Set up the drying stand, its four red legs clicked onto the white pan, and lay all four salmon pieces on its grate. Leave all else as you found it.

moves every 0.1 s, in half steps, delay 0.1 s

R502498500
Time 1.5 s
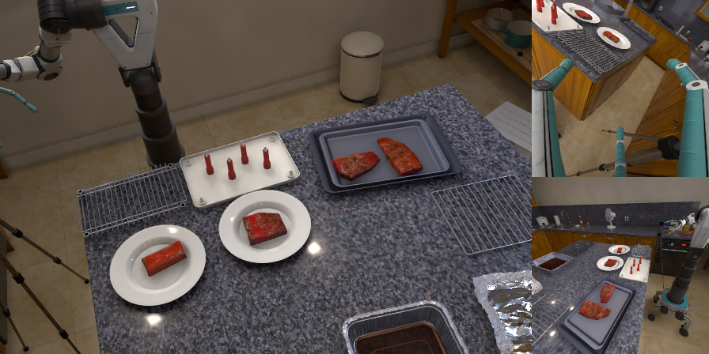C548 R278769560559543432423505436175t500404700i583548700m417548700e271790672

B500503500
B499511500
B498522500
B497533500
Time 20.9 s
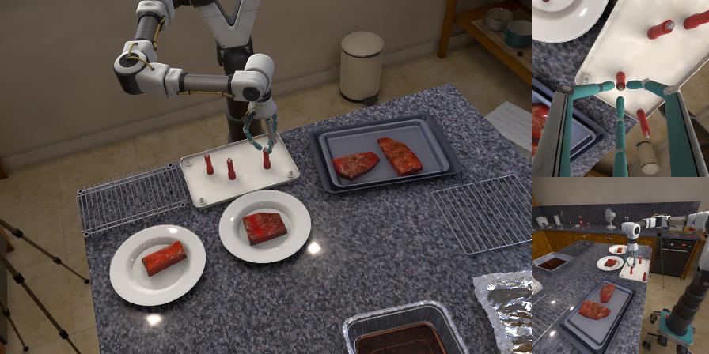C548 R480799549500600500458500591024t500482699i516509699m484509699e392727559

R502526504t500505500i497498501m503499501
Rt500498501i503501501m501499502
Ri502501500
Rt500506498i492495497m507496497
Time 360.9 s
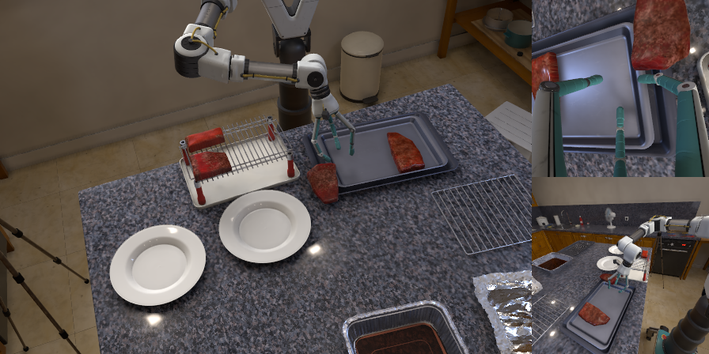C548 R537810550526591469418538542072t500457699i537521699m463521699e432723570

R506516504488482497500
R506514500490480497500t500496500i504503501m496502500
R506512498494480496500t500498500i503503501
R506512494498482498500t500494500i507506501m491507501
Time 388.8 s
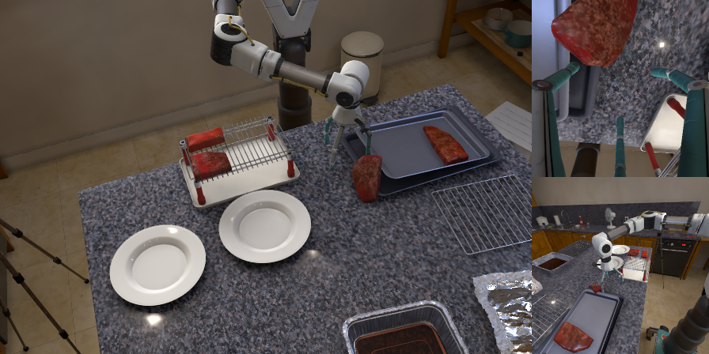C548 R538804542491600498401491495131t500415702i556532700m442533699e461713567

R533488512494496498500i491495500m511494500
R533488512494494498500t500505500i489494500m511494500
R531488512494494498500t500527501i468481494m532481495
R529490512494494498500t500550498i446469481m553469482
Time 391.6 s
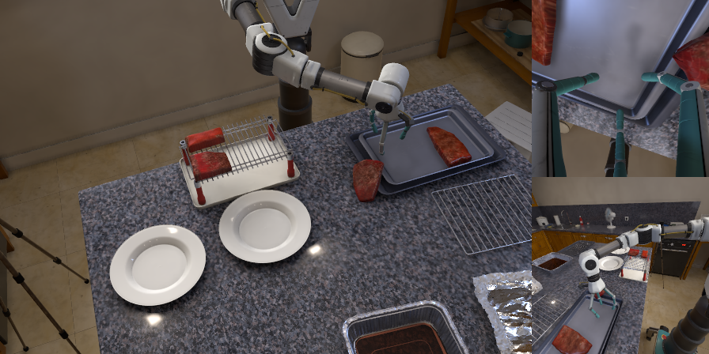C548 R577812563506598521401508490086t500450700i543524700m457524700e487728573

R463500490
R463500490
R461500490i501506500
R459500490i501507500
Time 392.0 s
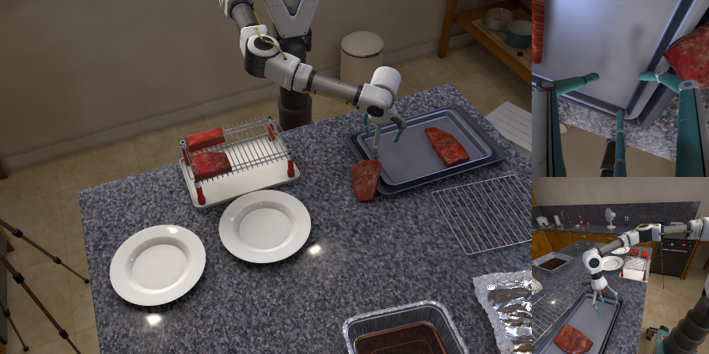C548 R571812561506598520401509489084t500450700i542520699m457524700e481728571

R459500490
R459500488i503510501
R457500488i506514501
R453500487i508517501
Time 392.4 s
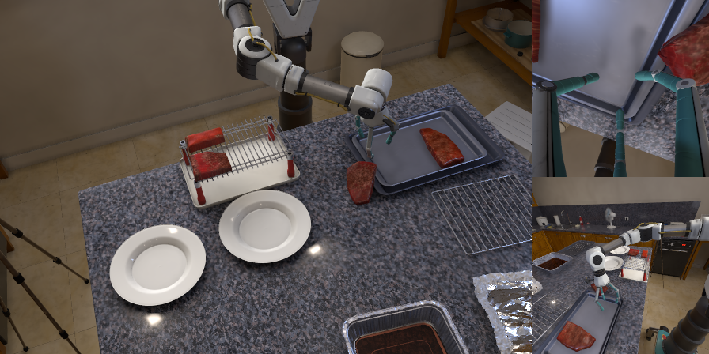C548 R565812559507598520401509489080t500450700i539512699m457524700e475728569

R453500487i510519501
R455502487i509519501
R455502487i508520501
R455502487i508521500
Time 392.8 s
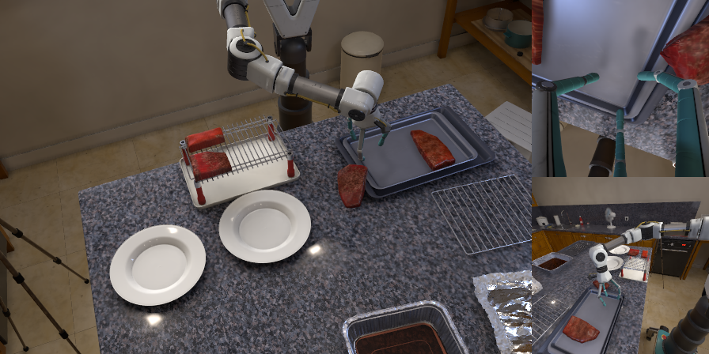C548 R557812557507598520401509489083t500450700i541518699m457524700e467727568

R455504487i508521500
R455504489i508520500
R459502490
R474498493
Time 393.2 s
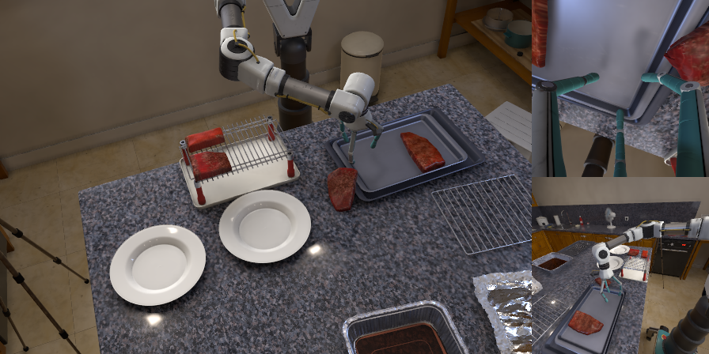C548 R552812555507598520401509488086t500450700i542525699m457524700e463727568

R492492498i508516499
R504474502i507513499
R506452502i506510499
R500440496498498502500i504506500
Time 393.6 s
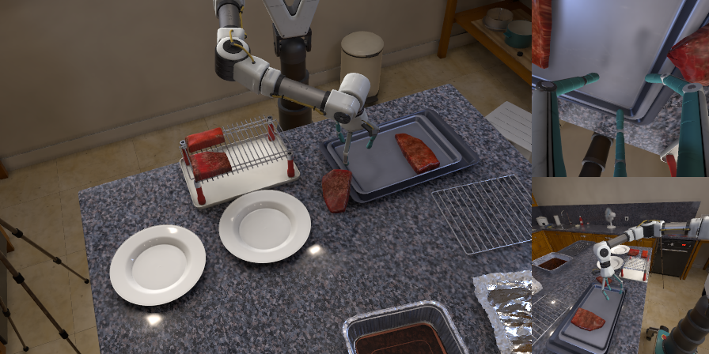C548 R549811554506598520401509489090t500450700i545534700m457524700e461726568

R493438486494494502500i498494500
R476456469488484507500i495487501
R459476452482474509500i494487500
R445492441477466511500
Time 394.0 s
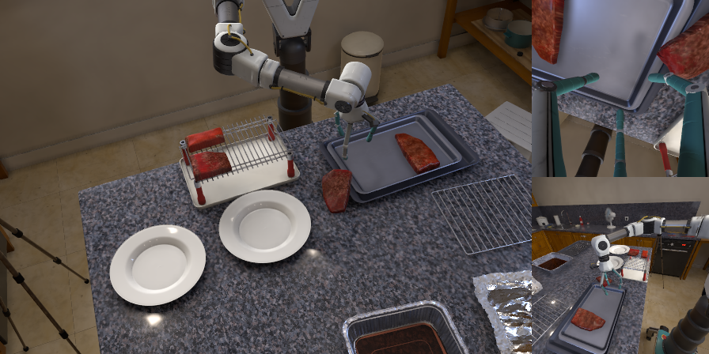C548 R546801550503599516402506483090t500450700i546530700m457524700e460719567

R438498437475464513500
R438500439475466513500
R445500445477468511500
R455500454482474509500
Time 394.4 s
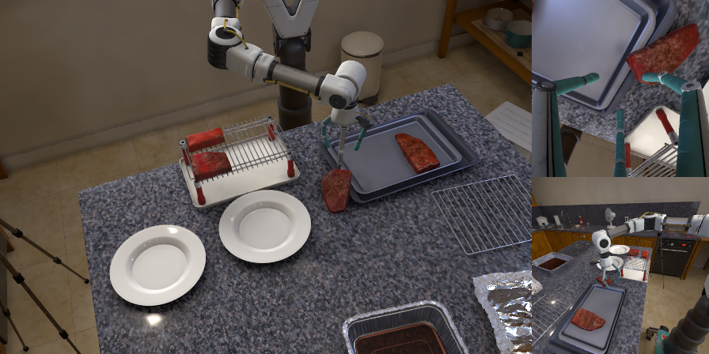C548 R535801538494600501407495463086t500450700i543525699m457524700e456714567

R466498468486480507500
R481498483
hold
hold
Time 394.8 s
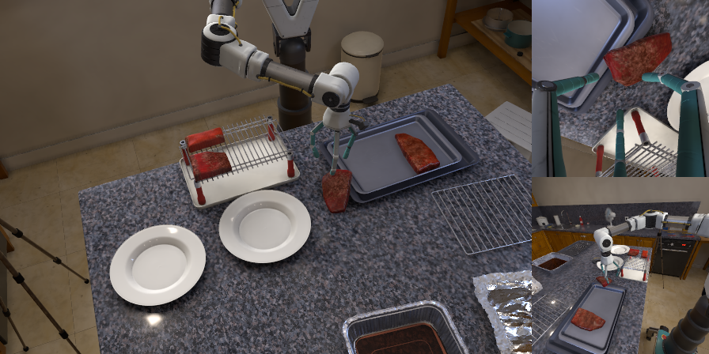C548 R529801532491599493412489453086t500450700i543525699m457524700e453712567

hold
R508498500498510496500
R512500495498520492500e496502500
R516500493497532486500e488506501
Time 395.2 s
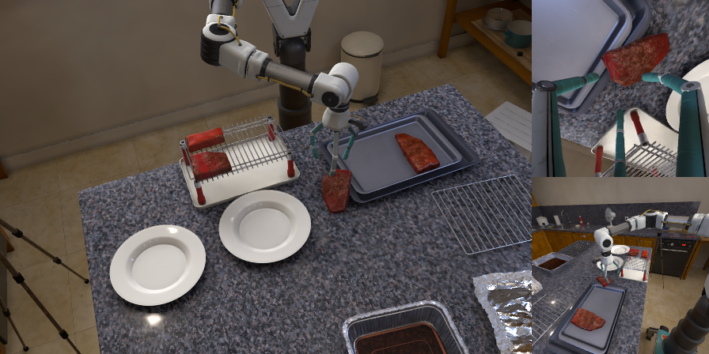C548 R530801531492599492410490458086t500450700i543525699m457524700e453713567

R518502491497538484500e488506501
R520500491497540480500
R520502491497540480500
R518502491497540480500
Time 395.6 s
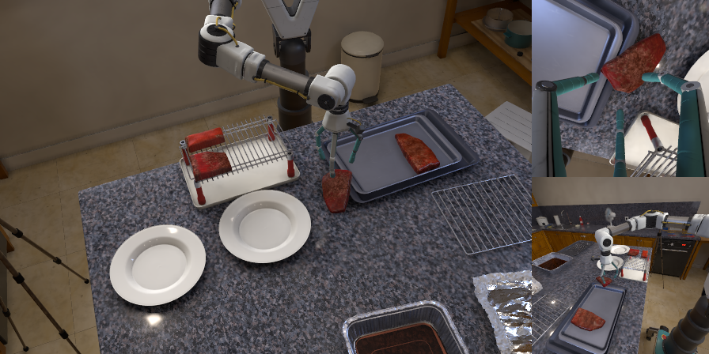C548 R533802529501600491402500480086t500450700i543525699m457524700e451714567

R518502491497540482500
R520502491495540482500
R522502493495540482500
R520502493495538482500
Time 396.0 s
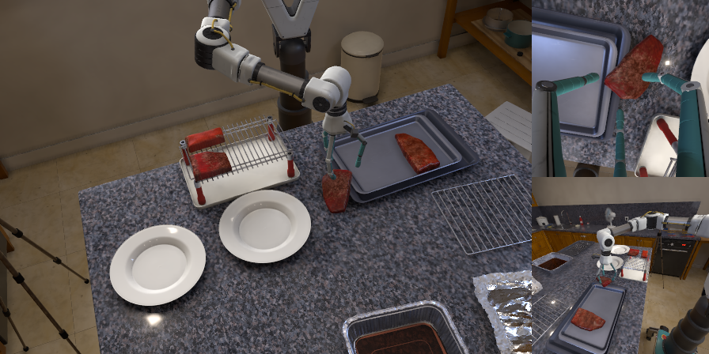C548 R537802527510599488401510504086t500450700i543525699m457524700e448715567

R516504493497534484500
R512512495497528488500
R510522497497520490500
R508530502
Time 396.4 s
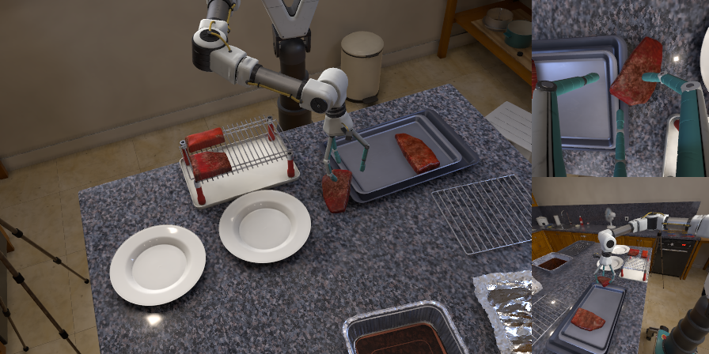C548 R539804525515598484404518521086t500450700i543525699m457524700e447717567

R504532502
R502522502500502500500
hold
hold
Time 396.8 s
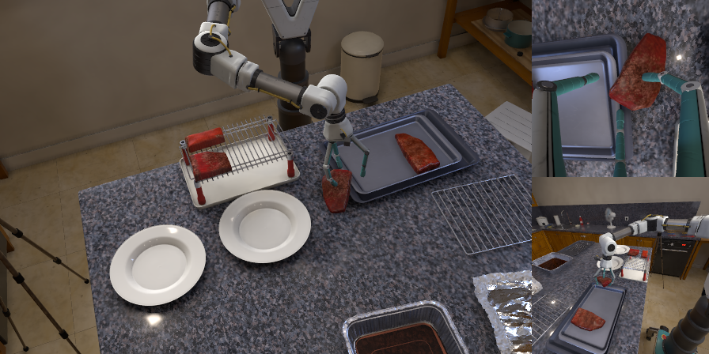C548 R540809525516597483405520524086t500450700i543525699m457524700e446720567

hold
R500502502498500498500
R498508500498502498500
R496512500498502498500
R498512500498502498500
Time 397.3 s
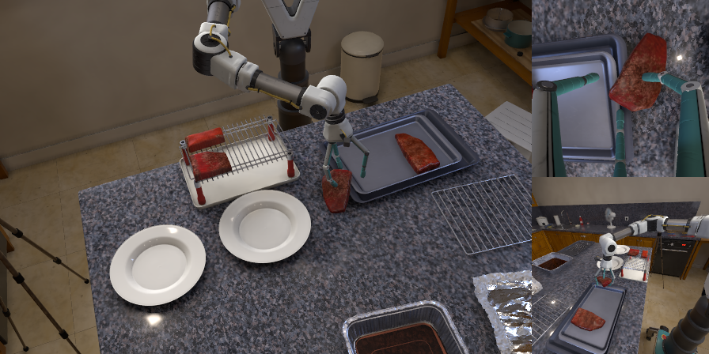C548 R540810525517597482405521525086t500450700i543525699m457524699e446721567

R500514500498504498500
R504514500498508498500t500499500i500500501m498503501
R506516502498512500500i500501500
R510518501496514500500t500498500i502502500m496504502
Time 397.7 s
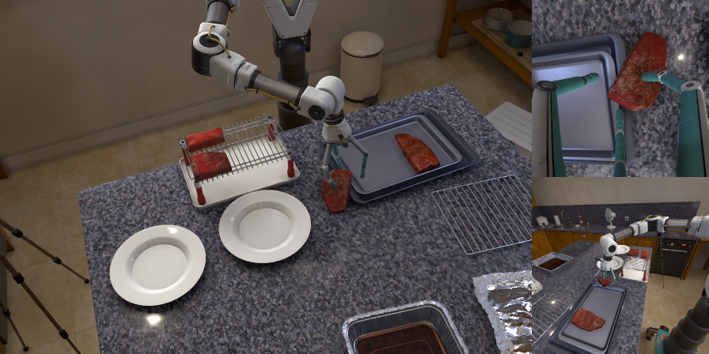C548 R540810525517597482406522527085t500450700i544525699m458523698e446721568

R510520501496514498500t500497500m494504502
R510522501496514496500t500498500i502502500m491503503
R510524499496512494500t500497500i502503500m488503503
R508526500496510494500m486503503
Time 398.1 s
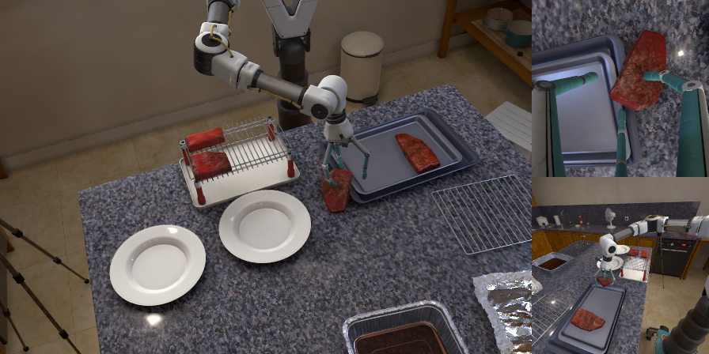C548 R541810525517597481409523535090t500447700i547526699m461528698e447721567

R508526500496508496500m484502503
Rm483501503
Rm481501504
Rm480500504
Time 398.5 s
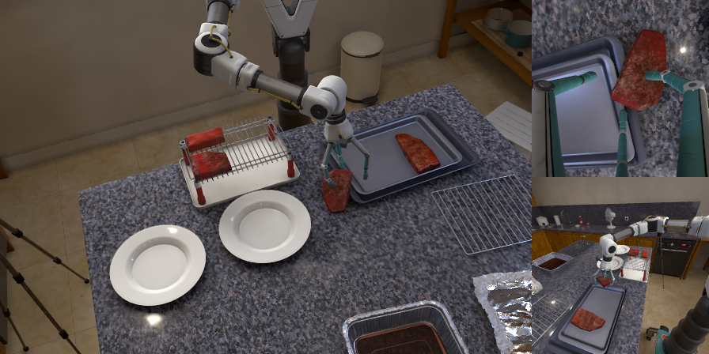C548 R541810525518597481411524538093t500446700i548528699m461529697e448722567

Rm480501504
R502526502494500500500i498500500m480503503
R500518502494494502500m481505503
R498510504494486506500i498499501m483508503
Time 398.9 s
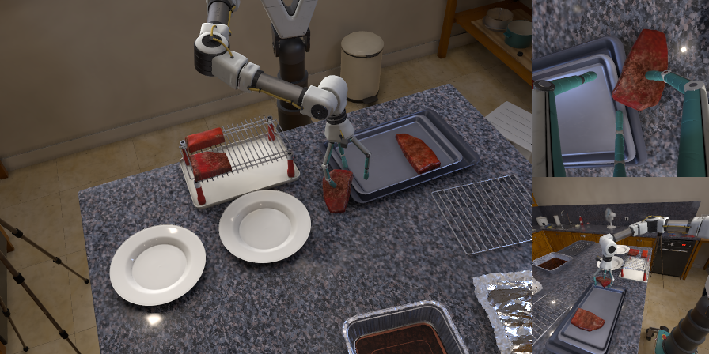C548 R542810525518597482410524538096t500446700i549529699m452522699e448722567

R494506504494480506500
R490506507492478504500i498498500m487509501
R488508507492480500500i498498500m489510500
R488512507490484499500m492511500
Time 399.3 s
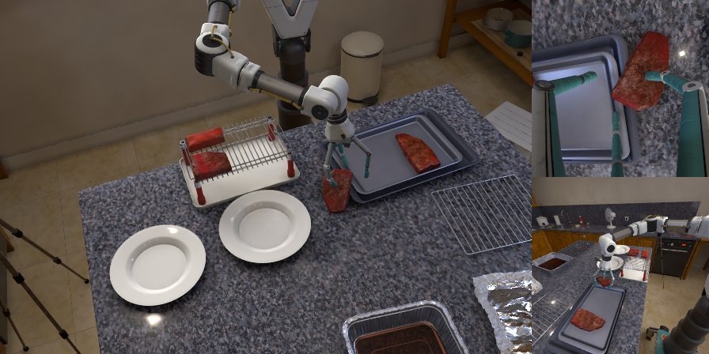C548 R541809525518597483406522527099t500446700i547528700m444519701e446721567

R492516506i500499500m495512500
R494520504i501500500m497513500
R496522502494498502500m499514500
Rm501515500
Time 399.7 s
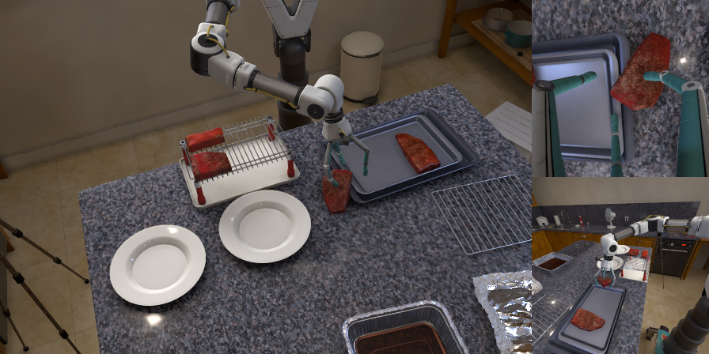C548 R541809526520596482405524522099t500446700i546527700m443519700e444721568

Rm502516501
Rm503516501
Rm504516502
R496518498m505517502
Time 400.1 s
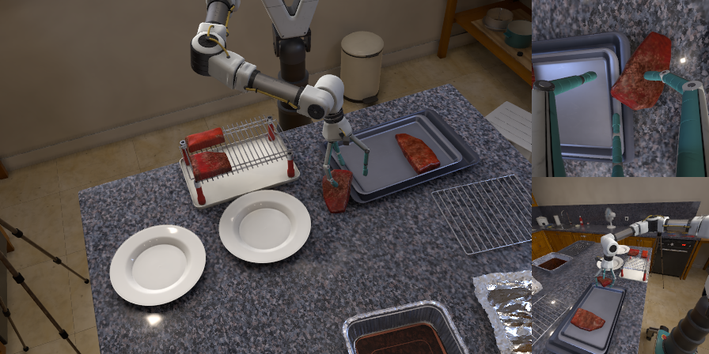C548 R541810526520596482405523522099t500446700i547527700m445522699e444721568

R498508500496504502500m506517502
R500500500498508504500i499500499m507518501
R500496496502506506500m506516501
R498494494502500506500m504511500
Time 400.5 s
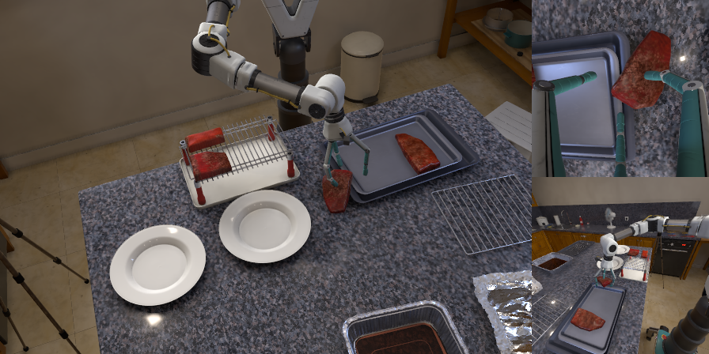C548 R541809526518597483406522525098t500446700i547527699m452532700e446721568

R494496492502496504500m504508500
R494498494498494502500i501500501m504506500
R498502498m498490500
R502506502496496502500m499490500
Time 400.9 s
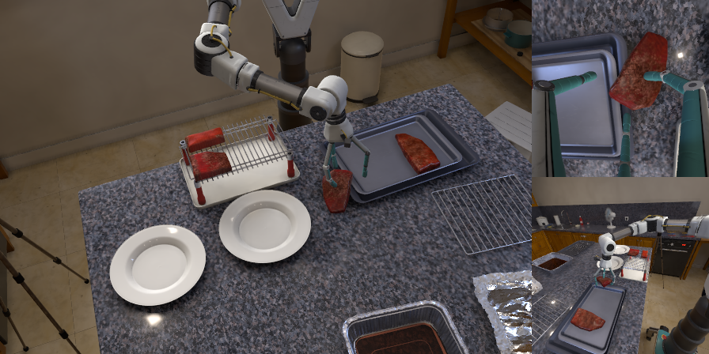C548 R540809525516598485405519525100t500446700i547527699m456542700e447721567

R502510502m499489499
R502512502498496502500m499492500
R500514502m497492500
R502514502498498502500m496493501
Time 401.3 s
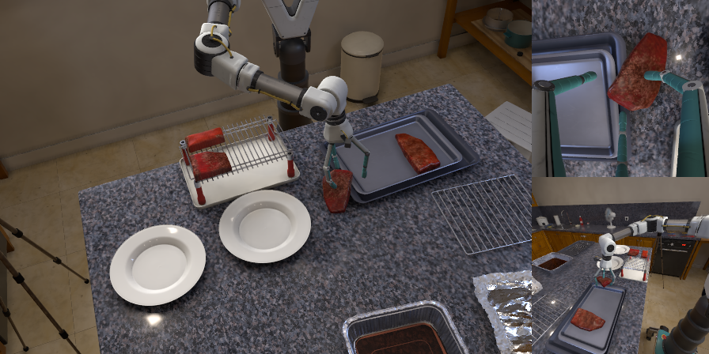C548 R540810525515598484404519522095t500446700i547527700m456531699e447721567

R502514502m496494501
R504512502496500500500m495495502
hold
Rm494495502
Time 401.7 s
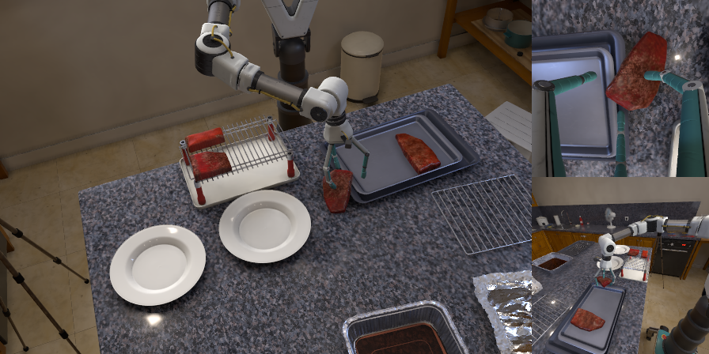C548 R539810525514598485404517521094t500446700i547527700m456526698e448721567

Rm494497502
Rm494499502
Rm494501502
Rm494503502
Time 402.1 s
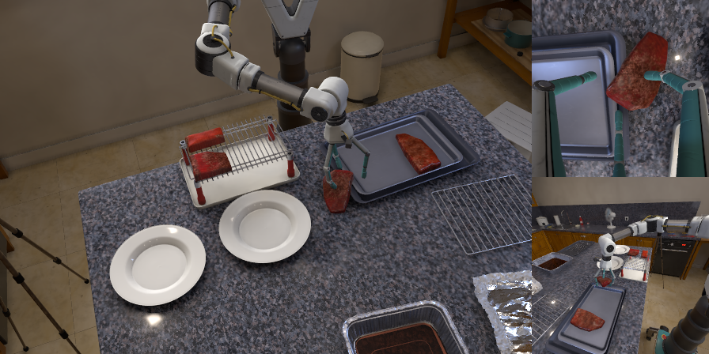C548 R539810525515598485404518521094t500446700i547527700m454522699e448721567

Rm495505502
Rm495506502
Rm495507502
Rm494507502
Rm494508502
Rm494509502
R500500502m494509502
R502470504494500502500m494510502
R517442511492500504500m494510501
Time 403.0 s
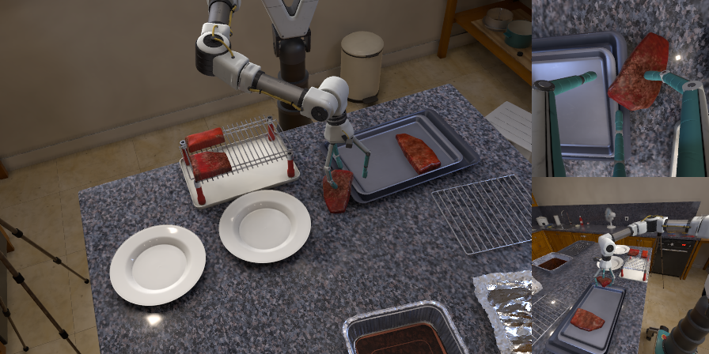C548 R540810525515598485404518521095t500446700i547527700m453525700e448720567

R550430527490498501500m498504500
R585440543490494497500m503496499
R609466556490490495500m505494499e566476498
R619482557490488493500m504495499e574490500
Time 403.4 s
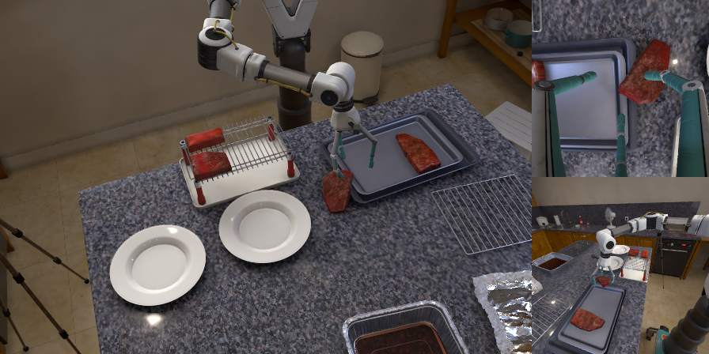C548 R547800528515597480404519519100t500446700i547527700m449532701e452715567

R622492559490488493500e580494503
R622494559489488491500
R622492559489488491500
R622496559489488491500
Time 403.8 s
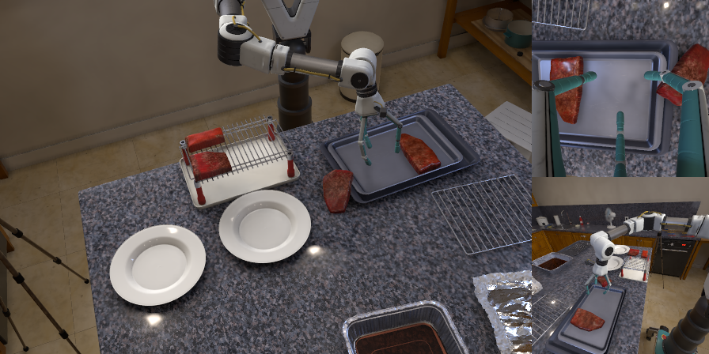C548 R571798538521594475404524510096t500446700i547527700m453527700e471713568

R622496559491488490500
R622494559489488491500
R622494559489490489500
R615496558489490489500
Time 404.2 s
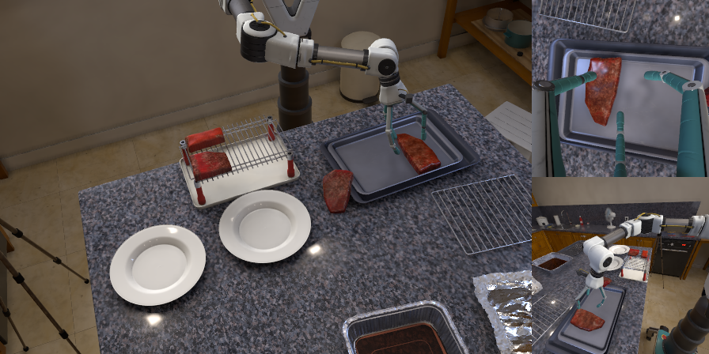C548 R593797548528592471405530501096t500446700i547527700m453527700e487714571

R603504550491490490500
R586514541494492492500
R564530530496494496500
R545542521496496496500
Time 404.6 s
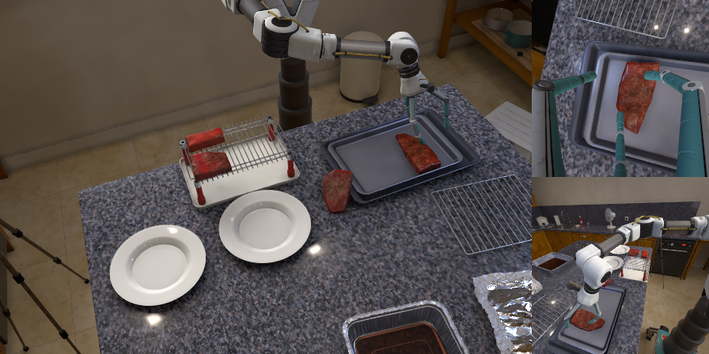C548 R609798555534589469406534495096t500446700i547527700m453527700e497716575

R529552512498498498500
R520550507
R516538507
R516522507
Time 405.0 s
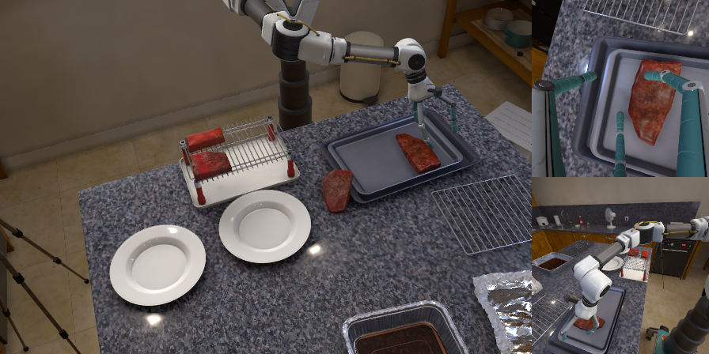C548 R616806558535588469407535493096t500446700i547527700m453527700e503721579

R517510509
R519502511
R521498511
R519498509
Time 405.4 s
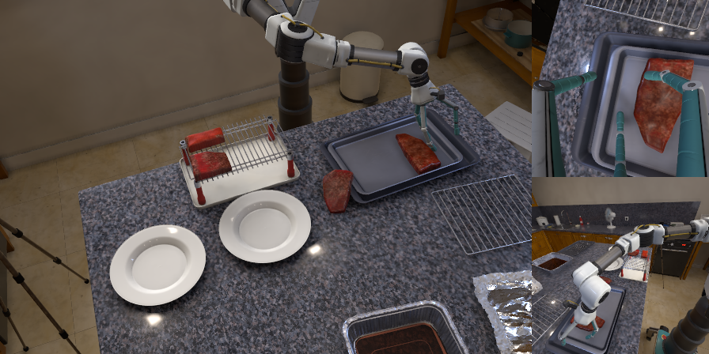C548 R619809559536588468407535493096t500446700i547527700m453527700e507724581

hold
hold
hold
hold
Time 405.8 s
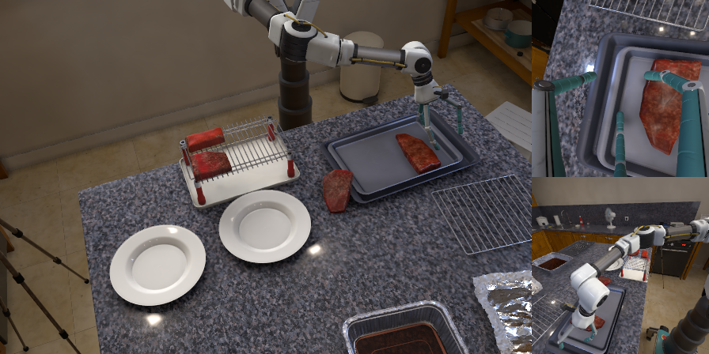C548 R621809560536588468407535493096t500446700i547527700m453527700e509724582

hold
hold
R498498500
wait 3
R506496506
R510496505
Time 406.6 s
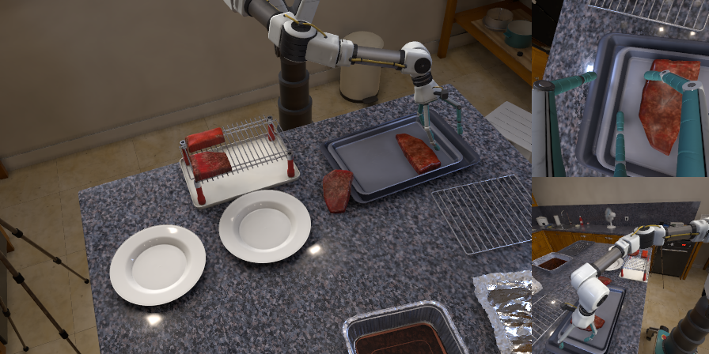C548 R621809559536588468407535493096t500446700i547527700m453527700e508724582

R500492504
R486488497
R478468493
R475450491
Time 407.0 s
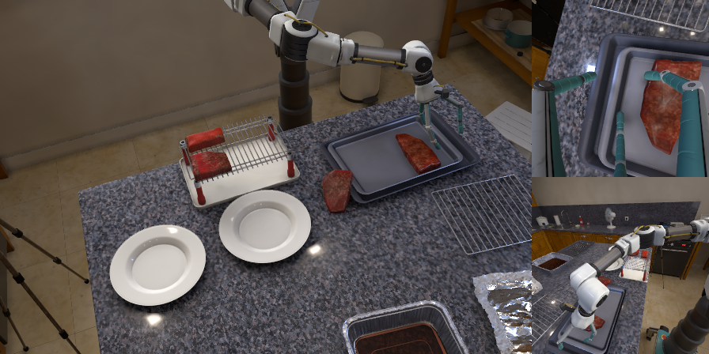C548 R621808560536588468407535493096t500446700i547527700m453527700e508723582

R471436490
R459436484502502502500
R434452474504506506500
R408472459508510508500
